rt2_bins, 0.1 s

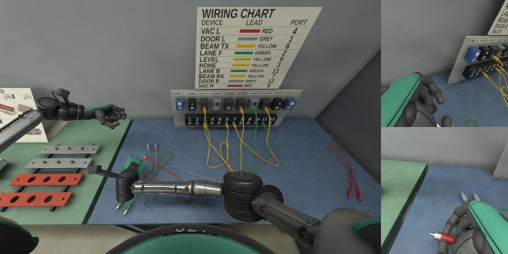R 350 287 48, 11 53 -84, 98 -20 0, 2, tips 18 34 106, 19 56 108, 6 45 62, -10 43 56, -22 42 51. L 482 290 216, -22 -73 -65, -97 24 5, 11, tips 17 -28 106, 17 -66 108, 6 -43 74, -10 -40 66, -22 -39 60. Base. Head 0 45. Camera 89 0 595, 70 0 -72, 0 -100 0

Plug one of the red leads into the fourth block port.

0 129 119 130 130 131 121 255 128 128 128 128 128 128 128 128 128 128 128 128 128 128 128 128 128 128 128 128 128 225 128 128 128 128 128 128 128 128 128 128 128 128 128 128 128 128 128 128 128 128
